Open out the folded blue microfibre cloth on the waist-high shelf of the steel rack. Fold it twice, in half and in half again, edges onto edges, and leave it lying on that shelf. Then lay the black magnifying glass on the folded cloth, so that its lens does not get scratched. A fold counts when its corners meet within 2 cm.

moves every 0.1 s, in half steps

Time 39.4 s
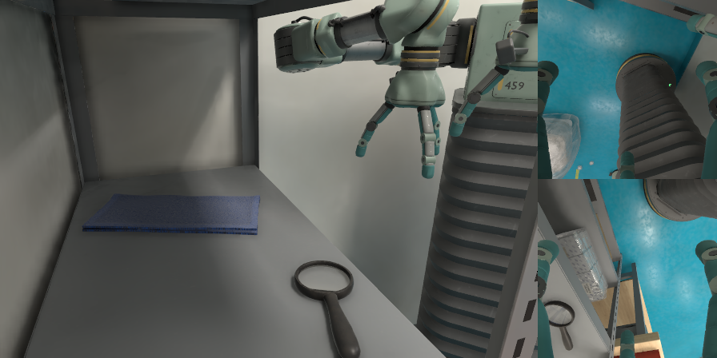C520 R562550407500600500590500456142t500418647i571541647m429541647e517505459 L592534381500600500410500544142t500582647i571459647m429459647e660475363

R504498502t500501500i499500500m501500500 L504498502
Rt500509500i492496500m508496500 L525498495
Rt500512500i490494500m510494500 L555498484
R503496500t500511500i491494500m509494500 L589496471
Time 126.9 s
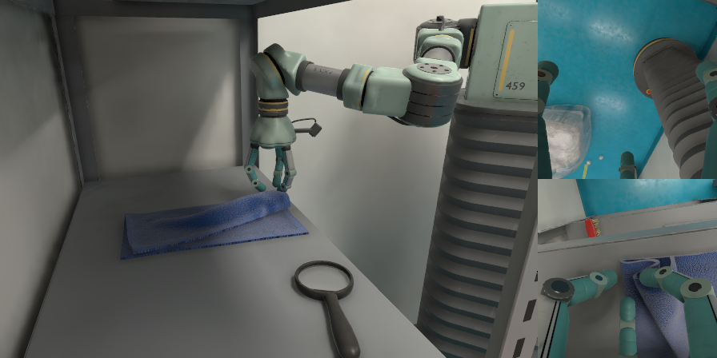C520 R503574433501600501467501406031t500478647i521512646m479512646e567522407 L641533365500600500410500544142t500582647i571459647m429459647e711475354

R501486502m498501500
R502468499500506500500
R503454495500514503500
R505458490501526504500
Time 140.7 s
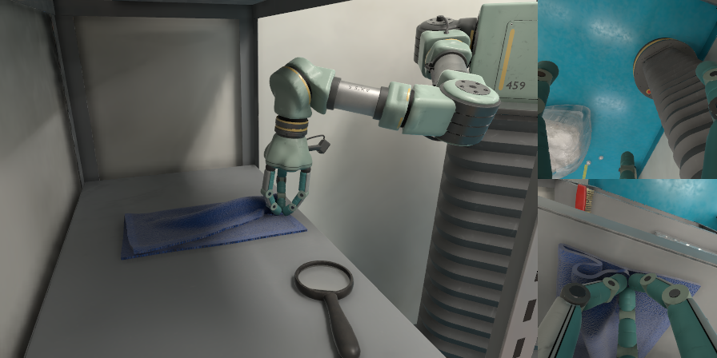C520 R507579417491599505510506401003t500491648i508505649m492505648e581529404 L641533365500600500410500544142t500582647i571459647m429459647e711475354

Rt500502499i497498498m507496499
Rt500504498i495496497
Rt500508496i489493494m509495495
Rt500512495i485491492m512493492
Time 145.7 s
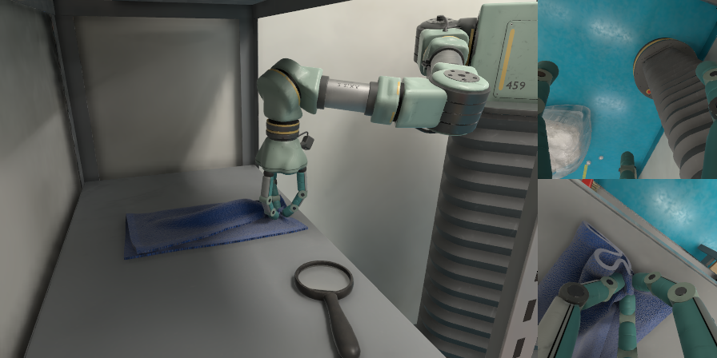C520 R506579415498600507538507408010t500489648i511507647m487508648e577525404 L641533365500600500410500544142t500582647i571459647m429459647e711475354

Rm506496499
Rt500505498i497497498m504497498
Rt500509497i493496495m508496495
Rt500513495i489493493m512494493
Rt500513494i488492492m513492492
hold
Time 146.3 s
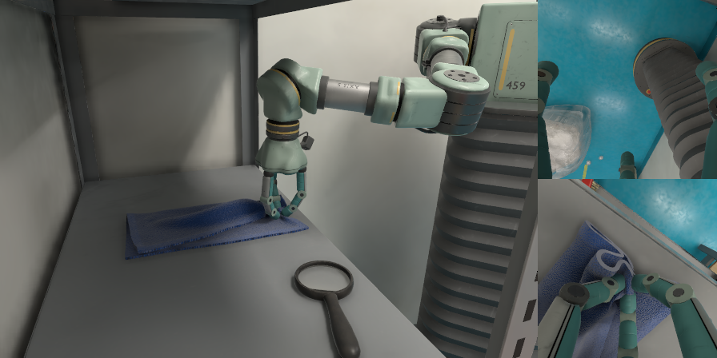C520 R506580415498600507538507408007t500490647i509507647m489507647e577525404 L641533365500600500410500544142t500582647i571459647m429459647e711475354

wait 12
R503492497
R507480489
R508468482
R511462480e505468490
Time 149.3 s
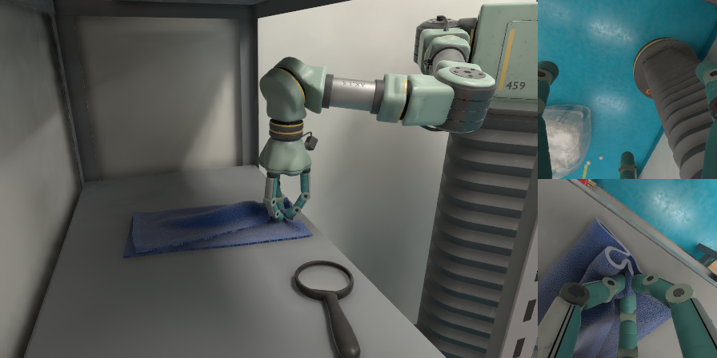C520 R507579411498600507538507408006t500490647i509507647m489507647e579524404 L641533365500600500410500544142t500582647i571459647m429459647e711475354

hold
hold
Rt500508496i491493494m510493494
Rt500496498i502499497m500499497
Rt500483499i514506499m488506499
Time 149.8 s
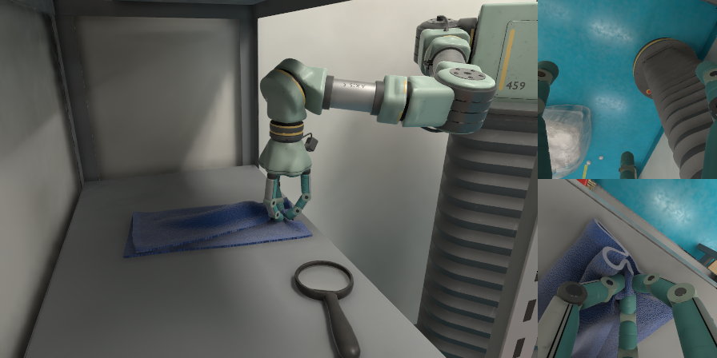C520 R507579411498600507538507408010t500488646i510507646m488507646e579524404 L641533365500600500410500544142t500582647i571459647m429459647e711475354

Rt500481500i518508500m484508500
Rt500481500i516509501m485508500
Rt500487500i508505501m492505500
Rt500491500
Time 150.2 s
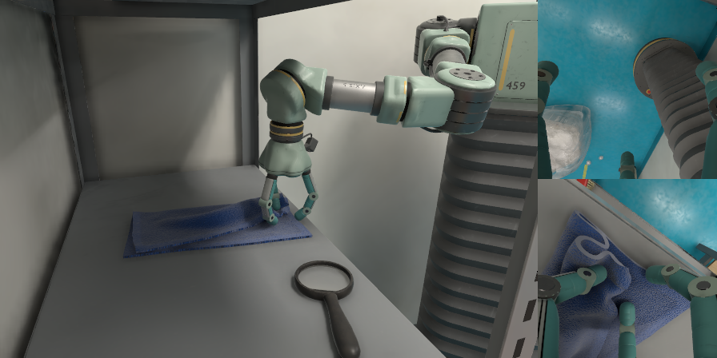C520 R507580412498600507538507408047t500466646i526515646m473515646e579524404 L641533365500600500410500544142t500582647i571459647m429459647e711475354

Rt500496500
Rt500502500i497498499m502499500
Rt500508499i493496498m507496498
Rt500511498i489493496m511494497
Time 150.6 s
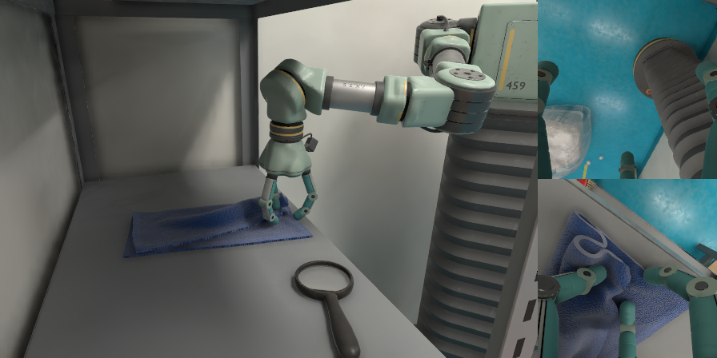C520 R507580412498600507538507408040t500469646i522513645m477513645e579524404 L641533365500600500410500544142t500582647i571459647m429459647e711475354

Rt500509498
Rt500505499i495497499
Rt500495502i510506503m491505503
hold
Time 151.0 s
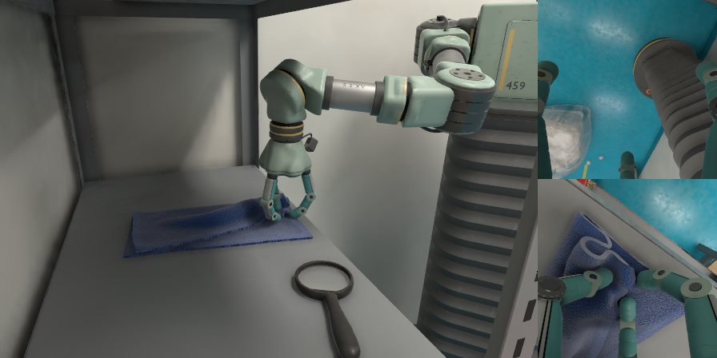C520 R507580412498600507538507408034t500472645i521512645m479512645e579524404 L641533365500600500410500544142t500582647i571459647m429459647e711475354

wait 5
Rt500499500m498501500
Rt500499501
hold
hold
R500486503t500499500m499500501
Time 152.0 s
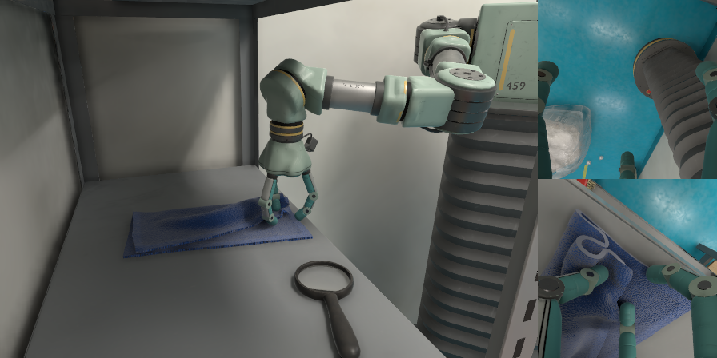C520 R507580412498600507538507408046t500469647i527515646m473516646e579524404 L641533365500600500410500544142t500582647i571459647m429459647e711475354

R500464503m500500501
R500446503
R501436502m501500500
R501448502t500501499
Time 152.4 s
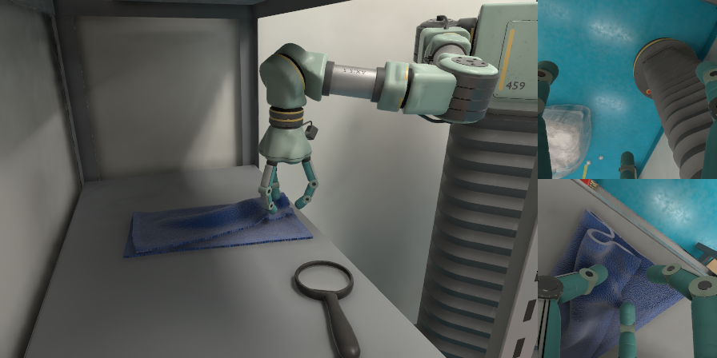C520 R507572412498600507538507408047t500468647i527515646m473516647e578519402 L641533365500600500410500544142t500582647i571459647m429459647e711475354

R501466502
Rt500501500
hold
hold
hold
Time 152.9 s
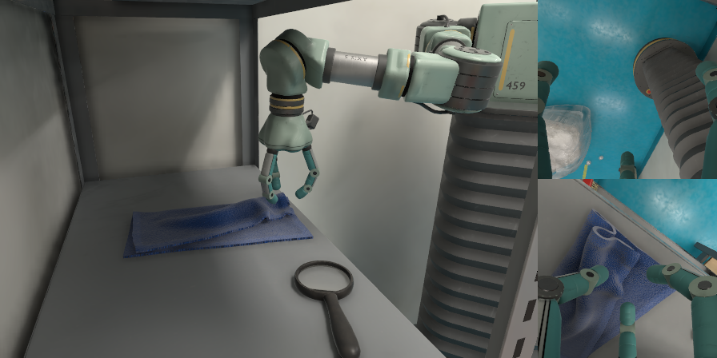C520 R507568411498600507538507408046t500469647i527515646m473516647e578516402 L641533365500600500410500544142t500582647i571459647m429459647e711475354

R501526504497502500500t500501500i499500500m502498499
R501550507496504498500t500505499i495497499m507496498
R501562507t500503500i498499501m503498500
R500550506t500502500i498499500m502499500
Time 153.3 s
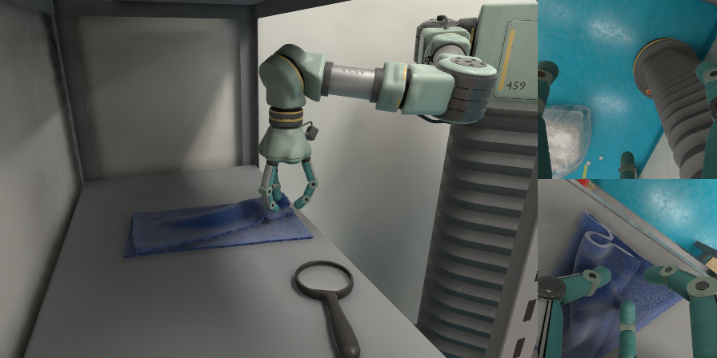C520 R507575412499600505537505407038t500473646i524514646m477513646e578521403 L641533365500600500410500544142t500582647i571459647m429459647e711475354

R503530503t500505498i494497498m506497498
R503512503t500501500i499499500m500500501
Rt500499501m499501501
R501498502
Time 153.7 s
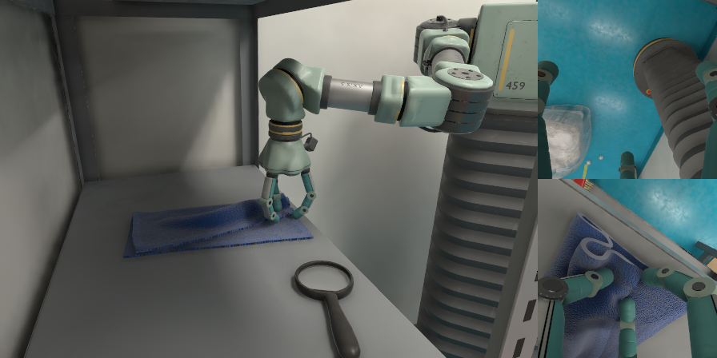C520 R507579412499600505537505407035t500474646i522513646m478513647e578524404 L641533365500600500410500544142t500582647i571459647m429459647e711475354

Rm498501500
Rt500499500
Rt500504500i497498500m504497500
R500500503494500500500t500505500i496498500
R500500503492500499500t500505500i496498500
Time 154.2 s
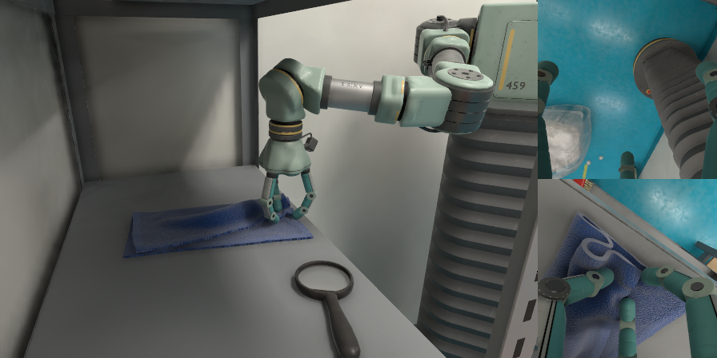C520 R507580412499600504537505407032t500476647i521512646m479512647e578524404 L641533365500600500410500544142t500582647i571459647m429459647e711475354

R501500504492500499500t500505500i496498500m505497500
Rt500505500i496498500m505497500
Rt500505500i496498500m505497500
Rt500505500i496498500m505497500
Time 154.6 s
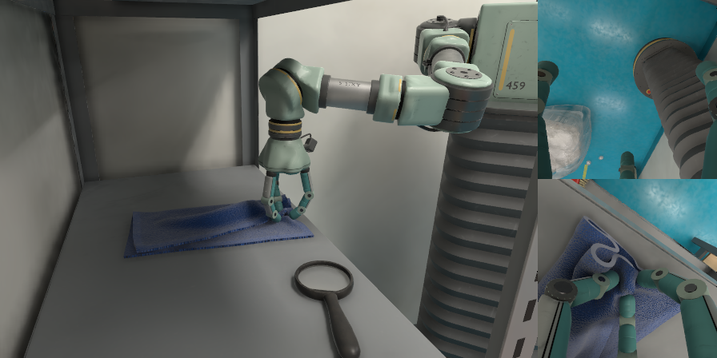C520 R507580412499600501537501407021t500482647i517510647m484509647e578524404 L641533365500600500410500544142t500582647i571459647m429459647e711475354

Rt500505500i496497500m505497500
Rt500506500i496497500m506497499
Rt500506500i495497500m506497499
Rt500506500i495497500m506497499
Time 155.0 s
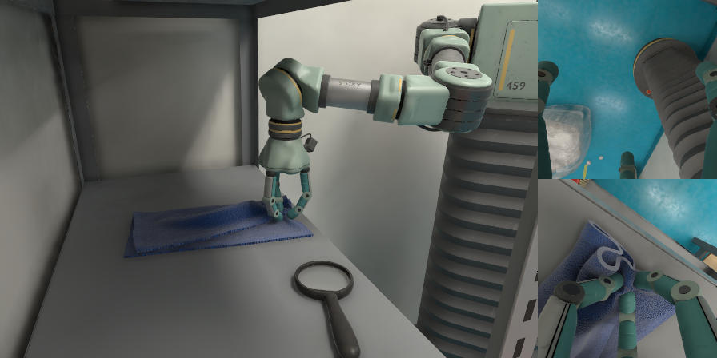C520 R507579412499600501537501407012t500487647i513508647m489506647e578524404 L641533365500600500410500544142t500582647i571459647m429459647e711475354

Rt500503499i494497499m506497499
Rt500501499i493496499m507496499
Ri495497498m503498498
Rt500507497i493495496m507496496
Rt500511495i489493493m511494493
Rt500513494i487492492m514492491
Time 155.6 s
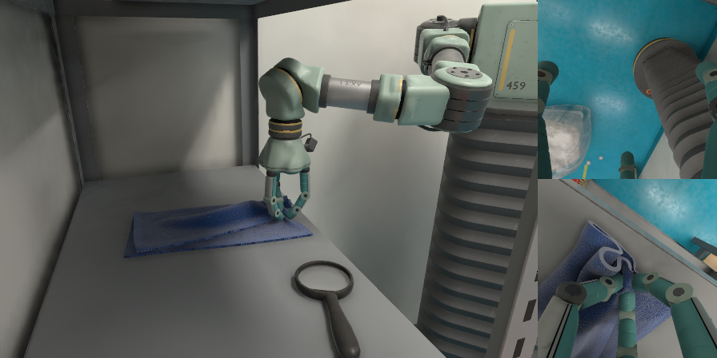C520 R507580412499600501537501407006t500489647i509506647m491505647e578524404 L641533365500600500410500544142t500582647i571459647m429459647e711475354

hold
R501500502
R502490496
R503478492
R505468488
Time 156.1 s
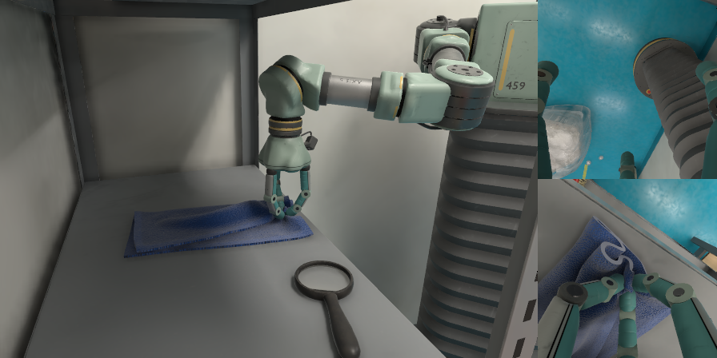C520 R508578411499600501537501407005t500490647i509507647m491505647e578523404 L641533365500600500410500544142t500582647i571459647m429459647e711475354

R505466490
R505474493
hold
hold
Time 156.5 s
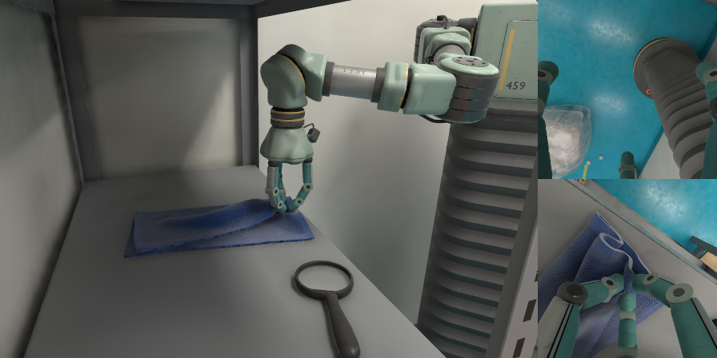C520 R508574410499600501537501407005t500490647i509507647m491505647e578520403 L641533365500600500410500544142t500582647i571459647m429459647e711475354

hold
hold
R508492488500508500500
R516490473500516500500
R521494461500520500500
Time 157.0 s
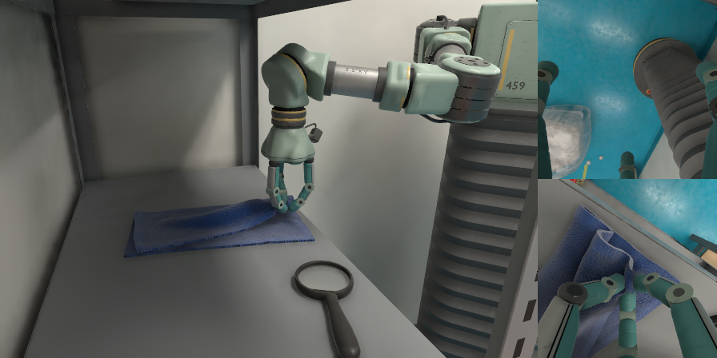C520 R509573407499600501533501406005t500490647i509507647m492505647e580520402 L641533365500600500410500544142t500582647i571459647m429459647e711475354

R522502458500520500500
R520512459500518500500
R518514463500516500500
R512510477
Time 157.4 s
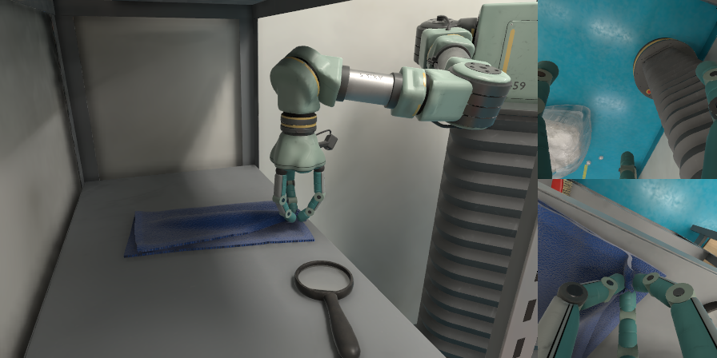C520 R513575400499600502522502402005t500490647i509506647m492505647e583523402 L641533364500600500410500544142t500582647i571459647m429459647e711475354

hold
Rm512492493
hold
hold
R500506497
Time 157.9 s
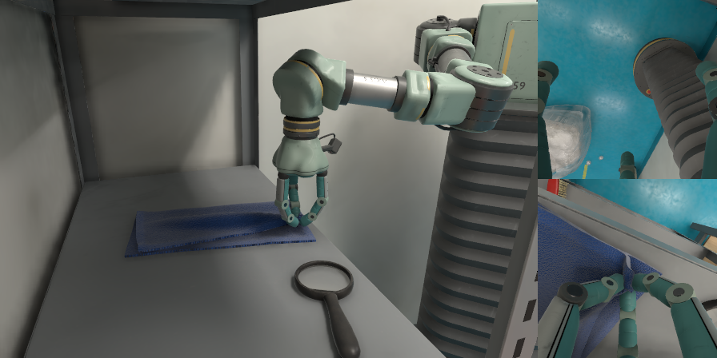C520 R513576398499600501520502402005t500490647i509506647m492505647e584523402 L641533365500600500410500544142t500582647i571459647m429459647e711475354

R502512493
R502518490
R502516490
hold
